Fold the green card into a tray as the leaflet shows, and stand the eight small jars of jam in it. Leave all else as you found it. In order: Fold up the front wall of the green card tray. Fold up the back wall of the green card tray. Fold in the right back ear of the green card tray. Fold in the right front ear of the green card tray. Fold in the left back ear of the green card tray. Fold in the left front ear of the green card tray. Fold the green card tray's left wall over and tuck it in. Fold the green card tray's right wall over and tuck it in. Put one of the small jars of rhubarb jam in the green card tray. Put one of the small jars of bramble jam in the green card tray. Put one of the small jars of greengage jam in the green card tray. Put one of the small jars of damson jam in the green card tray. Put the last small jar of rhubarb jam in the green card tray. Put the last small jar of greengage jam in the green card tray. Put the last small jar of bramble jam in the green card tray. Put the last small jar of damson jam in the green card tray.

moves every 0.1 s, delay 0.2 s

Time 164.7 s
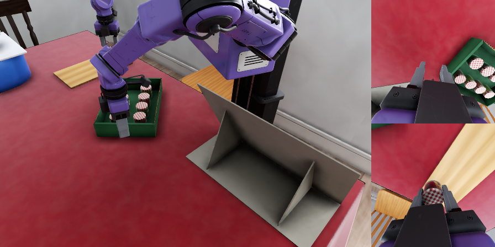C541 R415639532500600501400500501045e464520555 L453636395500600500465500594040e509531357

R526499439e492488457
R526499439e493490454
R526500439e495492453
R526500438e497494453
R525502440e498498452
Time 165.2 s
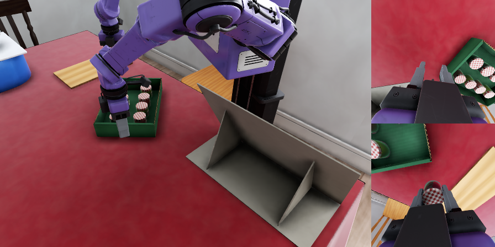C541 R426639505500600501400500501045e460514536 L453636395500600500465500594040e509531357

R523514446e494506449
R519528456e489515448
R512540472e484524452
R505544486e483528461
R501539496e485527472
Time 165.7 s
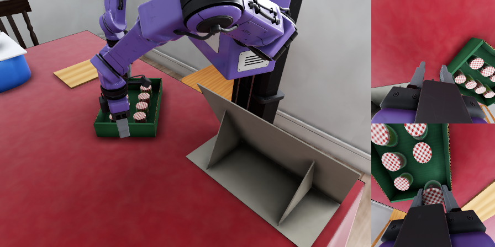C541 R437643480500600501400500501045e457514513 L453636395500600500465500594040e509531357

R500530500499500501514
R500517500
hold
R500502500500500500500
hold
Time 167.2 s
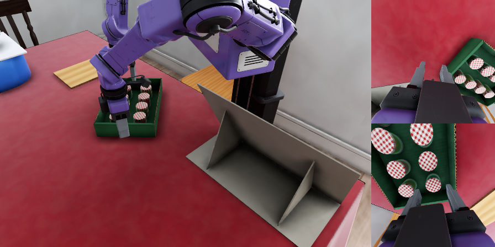C541 R439642477499600500400499501079e459513512 L453636395500600500465500594040e509531357

R539468511
R534479510
R522489508
R510496504
hold
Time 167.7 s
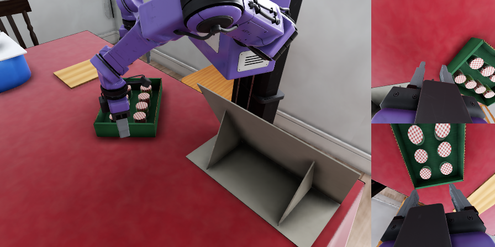C541 R454623482499600500400499501079e478500525 L453636395500600500465500594040e509531357

hold
R500500500
hold
L500497499500500500540
L500482494
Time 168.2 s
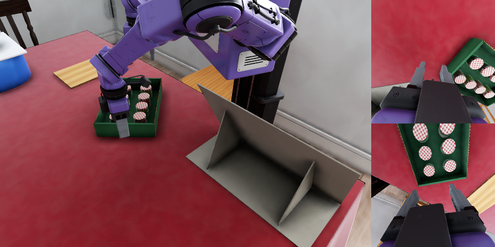C541 R456623483500600500400500501079e479499527 L453636395500600500465500594040e509531357

L500465488
L500454485e527485491
L500452484
L500459487
L500468490
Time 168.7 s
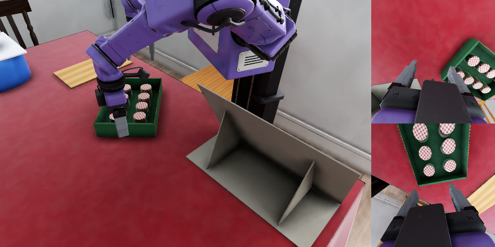C541 R456623483500600500400500501079e479500527 L453626392500600500465500594080e515527356

L500481494
hold
hold
hold
hold
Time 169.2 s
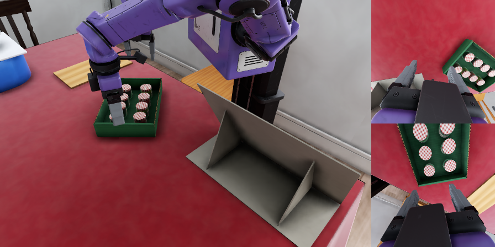C541 R456622483500600500400500501079e479500527 L453614388500600500465500594080e522523354

hold
hold
hold
hold
hold
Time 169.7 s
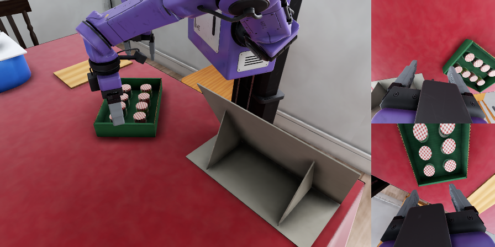C541 R456622483500600500400500501079e480500527 L453613387500600500465500594080e522523354

hold
hold
hold
hold
hold
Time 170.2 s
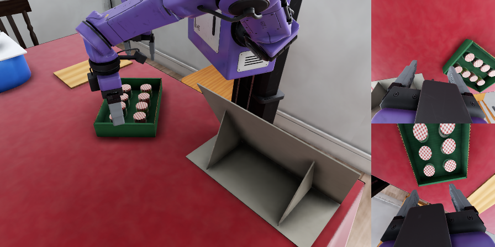C541 R456622483500600500400500501079e479500527 L453613387500600500465500594080e522523354

done
